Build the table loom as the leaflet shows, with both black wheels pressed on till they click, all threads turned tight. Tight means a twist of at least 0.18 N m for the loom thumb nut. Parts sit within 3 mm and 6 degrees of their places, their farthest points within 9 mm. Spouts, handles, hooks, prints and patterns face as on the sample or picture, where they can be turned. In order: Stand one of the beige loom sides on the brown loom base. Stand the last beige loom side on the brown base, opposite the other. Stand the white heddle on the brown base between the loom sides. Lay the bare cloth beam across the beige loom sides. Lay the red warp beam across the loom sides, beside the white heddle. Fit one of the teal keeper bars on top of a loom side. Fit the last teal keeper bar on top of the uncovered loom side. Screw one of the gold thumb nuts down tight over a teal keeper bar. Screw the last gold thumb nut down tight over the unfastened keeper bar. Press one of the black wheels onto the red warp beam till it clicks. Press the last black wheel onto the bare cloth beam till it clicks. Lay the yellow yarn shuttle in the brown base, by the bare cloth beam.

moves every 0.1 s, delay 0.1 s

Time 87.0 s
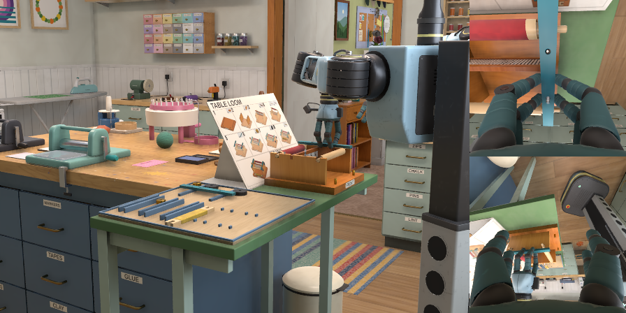C511 R625563754466588466571500430112t519434631i519566631m481566631r481434631e690497713 L578582734499600496556504583012t518515629i519486631m481487631r481515630e555518663

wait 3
Lt500479489i500535476m500535476r500466478
Lt500496499i500507498m500507498r500493498
L500500498t500502500i500498500m500498500r500502500
Lt500503500i500496500m500496500r500503500
Lt500506500i500492500m500491500r500506500
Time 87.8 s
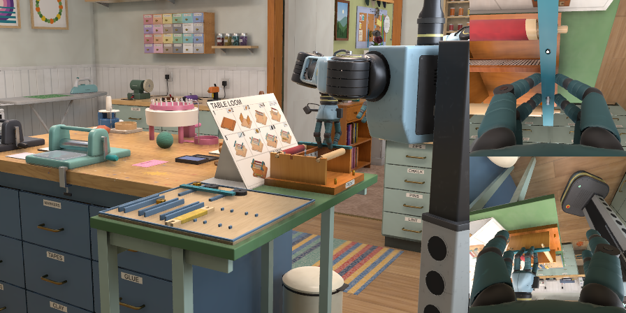C511 R625563754466588466571500430112t519434631i519566631m481566631r481434631e690497714 L578582733499600496556504583018t518517630i519483631m481484631r481518630e554518663

Lt500508501i500491500m500490500r500507501
Lt500505501i500493500m500493500
Li500497500m500497500r500503501
Lr500501500
hold
L499496498500499500500
L499489498500497500500
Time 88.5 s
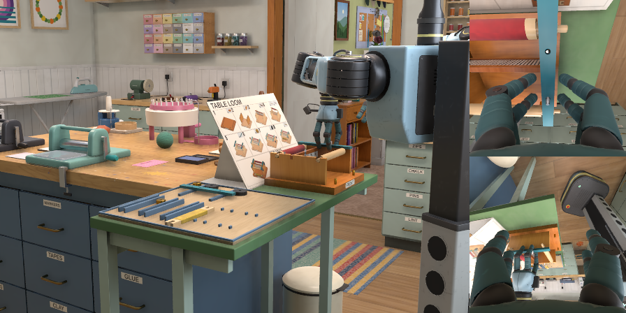C511 R625563754466588466571500430112t519434631i519566631m481566631r481434631e690497713 L578582733499600496556504583032t518524630i519475631m481475631r481524631e555518663

L497481495500494500500t500499500i500503499m500504499r500497499
L490473489501491500500t500489497i500519494m500519494r500482494
L483471482501484501500t500497500i500506499m500506499r500494499
L476478477501473501500t500486496i500522492m500522492r500478492e464477486
L473487474501463501500t500505502i500492503m500492503r500508503e463480483
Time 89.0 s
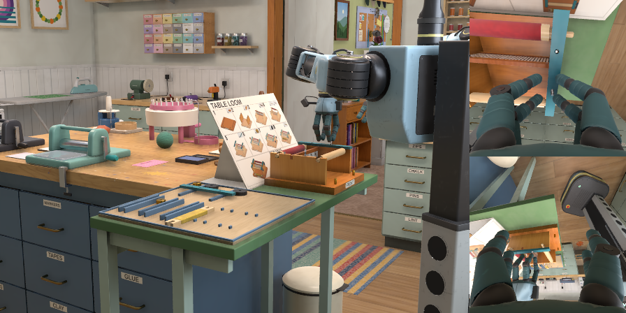C511 R625563754466588466571500430112t519434631i519566631m481566631r481434631e690497713 L576575731499600496547504588016t518518629i519486628m481486628r481514628e548513661

L470494471500455501500e462485480
L466498468500451501500
L462501464500450501500t500503501
L457503461501449501500
L453504459501449501500
